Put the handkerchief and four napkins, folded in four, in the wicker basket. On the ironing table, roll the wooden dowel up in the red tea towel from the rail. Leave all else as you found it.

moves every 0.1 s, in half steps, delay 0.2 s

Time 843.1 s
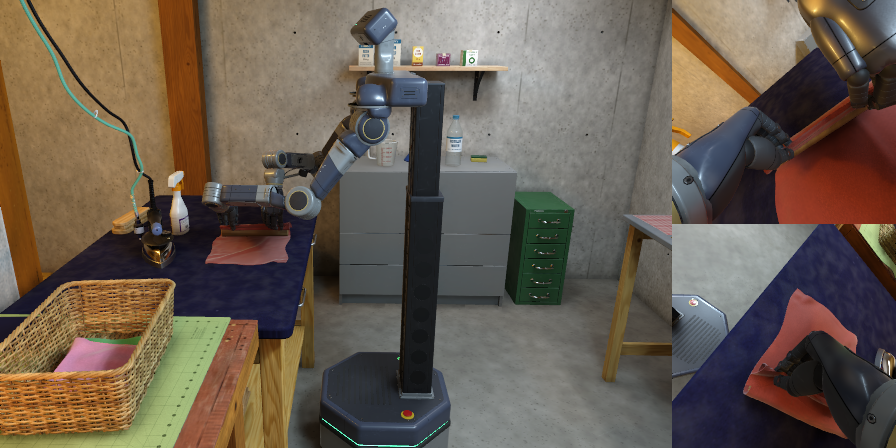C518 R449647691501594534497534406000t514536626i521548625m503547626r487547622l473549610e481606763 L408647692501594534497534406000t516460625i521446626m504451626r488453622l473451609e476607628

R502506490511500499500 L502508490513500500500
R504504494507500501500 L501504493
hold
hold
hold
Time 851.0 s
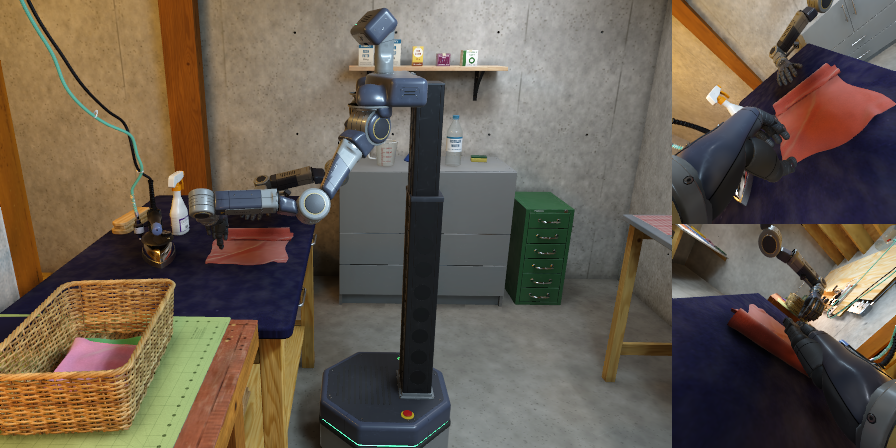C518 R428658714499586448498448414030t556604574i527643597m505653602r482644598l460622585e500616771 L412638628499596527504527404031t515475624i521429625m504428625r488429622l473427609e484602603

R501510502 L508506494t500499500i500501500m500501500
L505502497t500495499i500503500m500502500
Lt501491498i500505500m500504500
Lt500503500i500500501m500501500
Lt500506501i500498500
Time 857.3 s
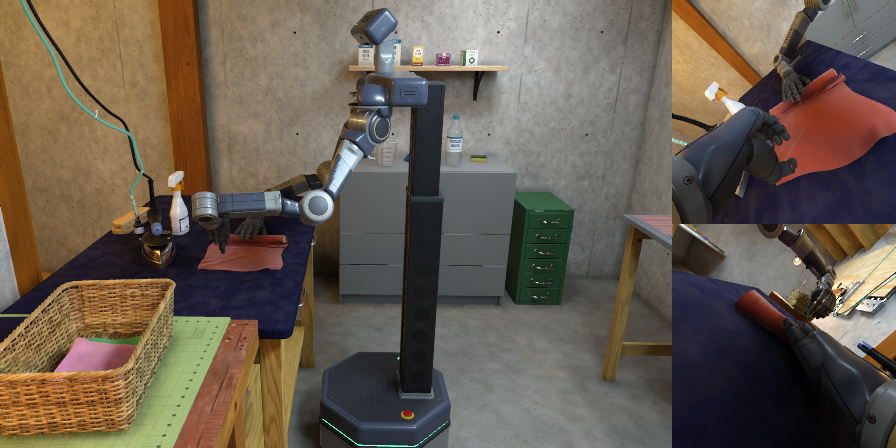C518 R426668689499585447498447415031t556604574i527645595m505653602r482646596l459628578e493616760 L413640626499597526505526404030t515475624i521431625m504431625r488430622l473428609e485603603

R502508481t499500501r500498502l500501496
R502508481l500501496
R503506483t500499502r500498501l500501496
R504504485i500499501l500501496
Rr500500499l500501497
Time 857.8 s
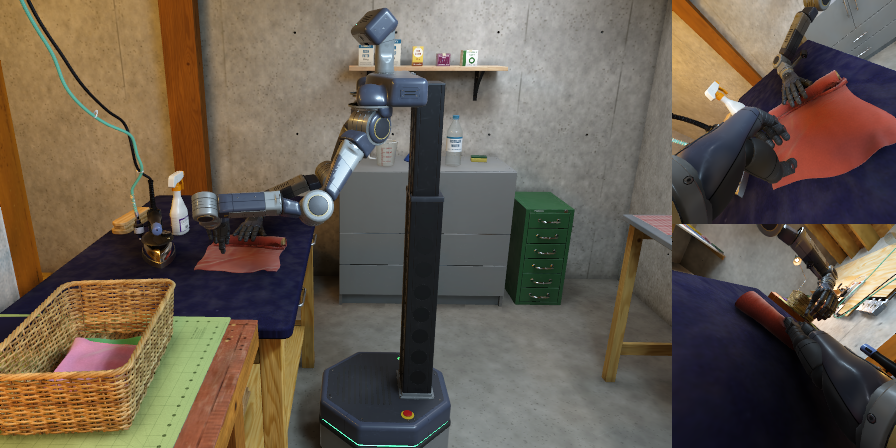C518 R426667685499585447498447415028t556605573i526642598m505653602r482645598l459628578e492616758 L413640626499597526506526404030t515475624i521431625m504431625r488430622l473428609e485603603

Rt500499502i500500501r500501499l500501497
Rt501498502i501500500l500501497
Rl500501497
Rt500499501l500499502
Ri500498502l500497504
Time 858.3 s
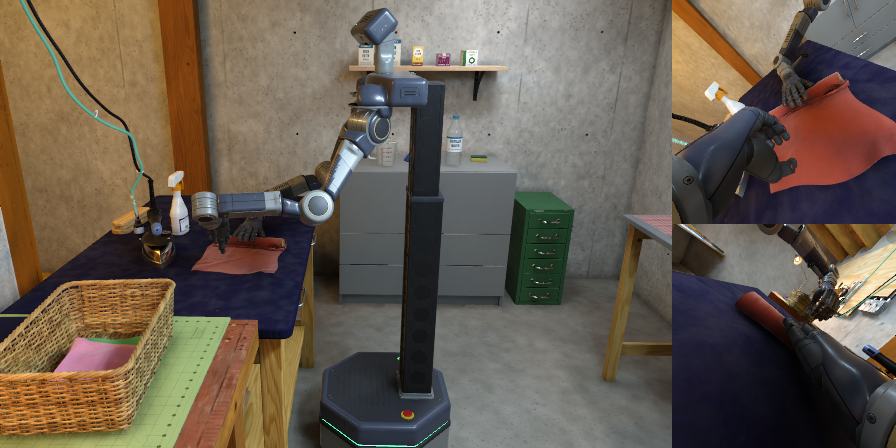C518 R426667683499585447497447415031t556603575i527645595m505653602r482645597l459628578e492616758 L413640626499597526505526404030t515475624i521431625m504431625r488430622l473428609e485603603

Ri500497503l500497504
Rt499501500i500499501l500497503
R503508501i500497502l501498503
R503502501i500498501
R503496501t499501499i500497502
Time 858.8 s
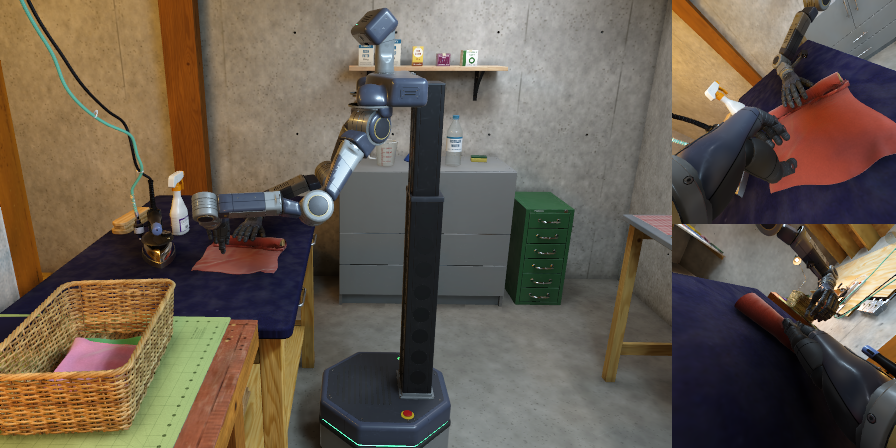C518 R426667683499585447497447415031t556603575i527644596m505653602r482645597l460624583e492616758 L413640626499597526506526404030t515475624i521431625m504431625r488430622l473428609e485603603

R503492501t501500499i500500499l500499501
R504488500502500499500i500501497
R507486501505502491500t500500499i500503495
R507484501505502484500i500503496
R512482501504502480500
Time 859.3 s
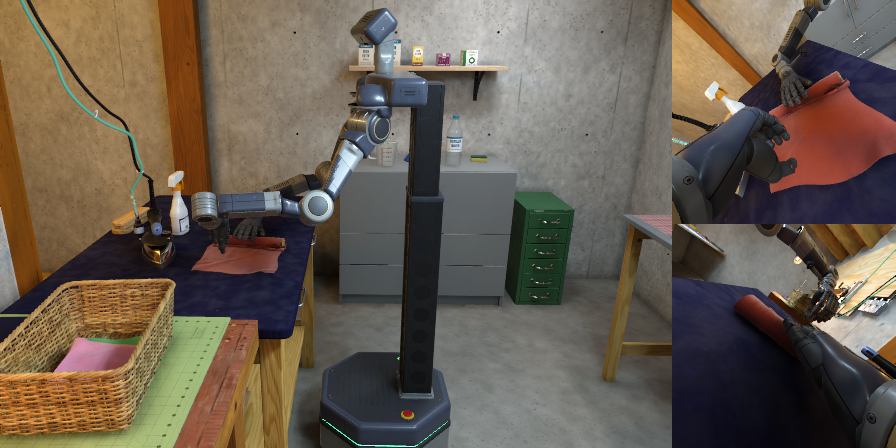C518 R427665683500586448497448414029t556604574i526641600m505653602r482645597l460623585e493616759 L413640626499597526505526404030t515475624i521431625m504431625r488430622l473428609e485603603

R521482501505504479500
R525482501506504481500t500500501
R531484500505502479500
R538484499505502479500
R540484500505504479500
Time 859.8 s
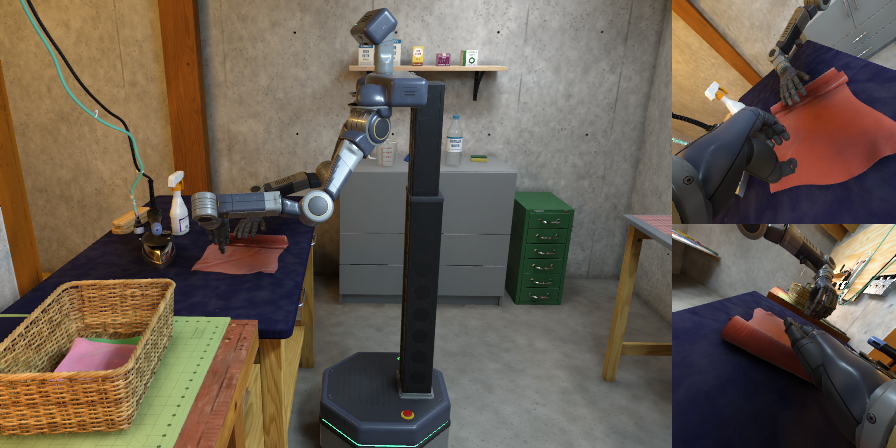C518 R432660683514587453485455412029t556604574i526641600m505653602r482645597l460623585e494616761 L413640626499597526506526404030t515475624i521431625m504431625r488430622l473428609e485603603

R543482501505504479500t501500500
R542484499505502482500e518504509
R527490500t501500500
hold
hold
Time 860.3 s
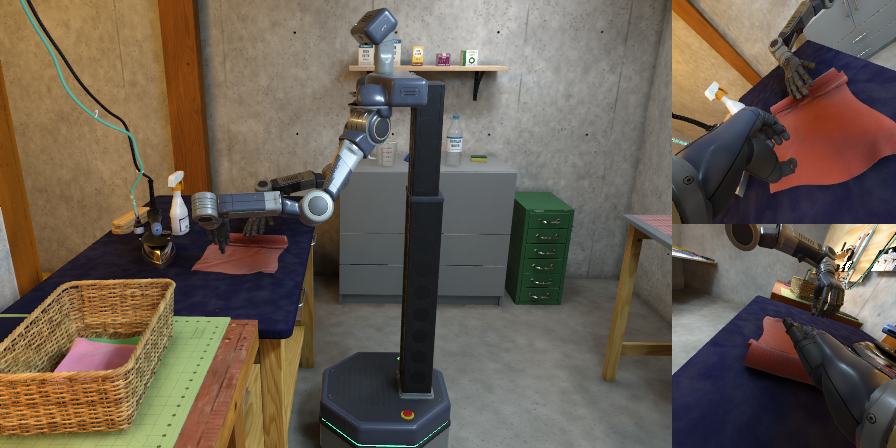C518 R443656682529585457475463411029t557603575i526641600m505653602r482645597l460623585e500618763 L413640626499597526506526404030t515475624i521431625m504431625r488430622l473428609e485603603

Rt499500500
hold
hold
R502500504 B500501500
R503500505 B500502500
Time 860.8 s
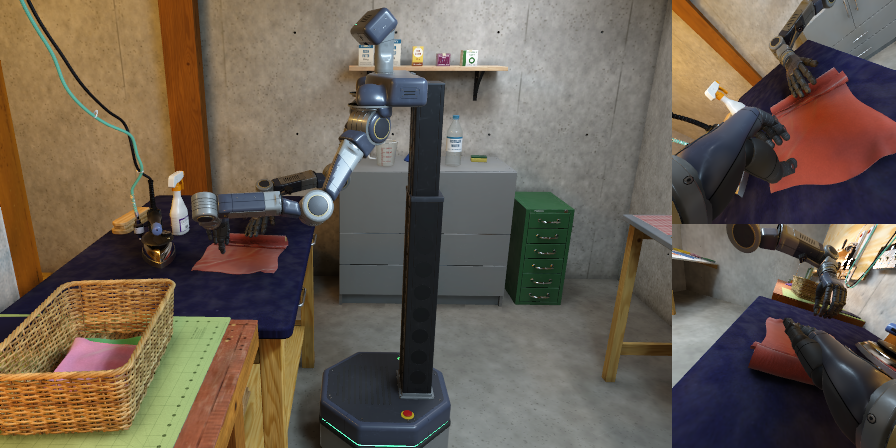C518 R443656683529585457475463410029t556604575i526641600m505653602r482645597l460623585e500618763 L413640626499597526505526404030t515475624i521431625m504431625r488430622l473428609e485603603

R502500508 B500504500
R503498510 B500505500
R503498514 B500506500
R503498516 B500508500
R503500519 B500509500
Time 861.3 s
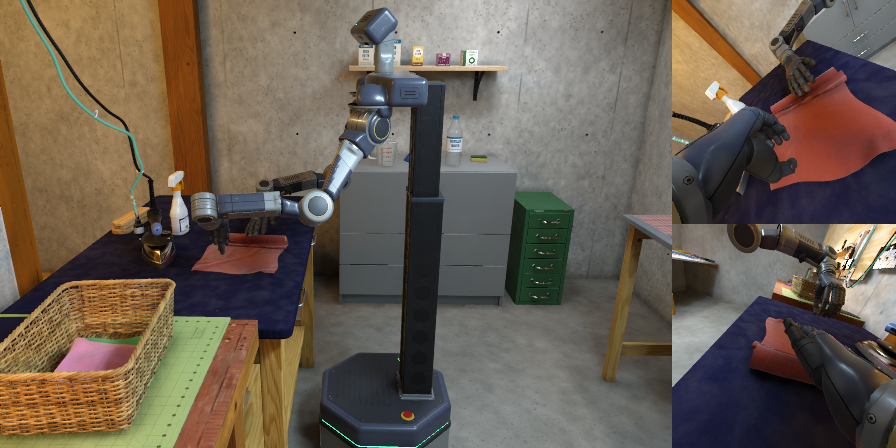C518 R443656683529585457475463411029t556604575i526641600m505653602r482645597l460623585e501619761 L413640624499597526505526404030t515475624i521431625m504431625r488430622l473428609e485603601

R502500521 B500510500
R503500523 B500511501
R503498525 B500512500
R504498527 B500513500
R503500530 B500514500
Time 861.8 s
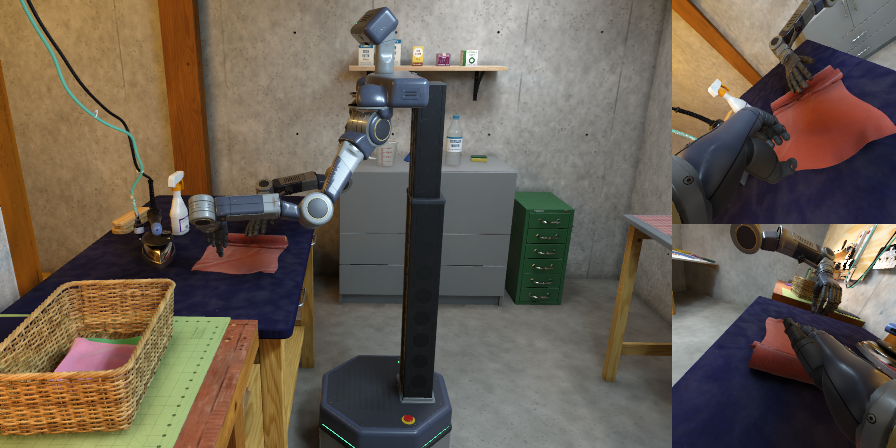C518 R443656683529585456475463411029t556604575i526641600m505653602r482645597l460623585e503619756 L413640618499597526506526404030t515475624i521431625m504431625r488430622l473428609e485603595

R503500530 B500515500
R502500532 B500515500
R502498532 B500516501
R502498532 B500516501
R502498532 B500516500
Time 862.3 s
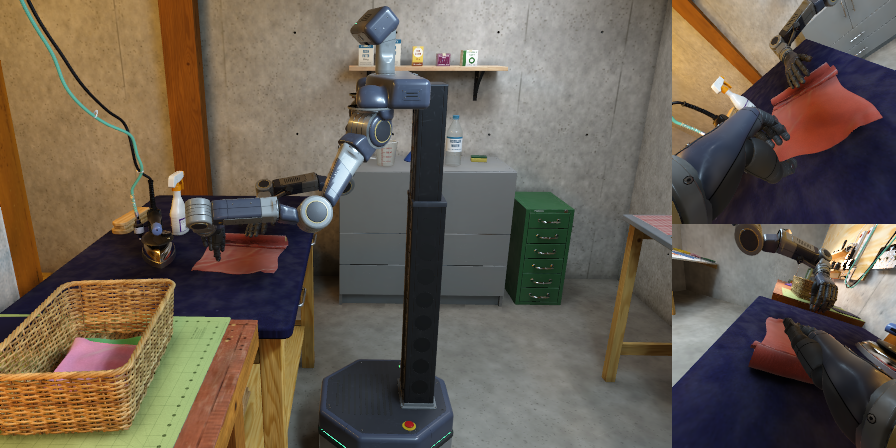C518 R443656683529585457475463411029t556604575i526641600m505653602r482645597l460623585e505619751 L413640611499597526506526404030t515475624i521431625m504431625r488430622l473428609e485603588

R503500534 B500516500
R503500534e501496515 B500516500
R502500532 B500516500
R502498532 B500516500
R504498531 B500515500
